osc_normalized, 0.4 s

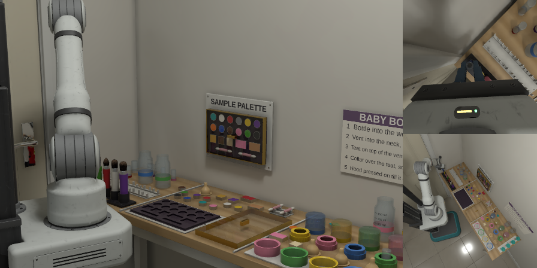R 236 558 127, 15 35 -93, 92 -40 0, 15. Base. Camera -371 -1378 613, 48 85 -21, 87 -50 0

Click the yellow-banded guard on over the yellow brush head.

[0.000, 0.000, -0.006, 0.000, 0.000, 0.000, 0.54, 0.000, 0.000, 0.000]
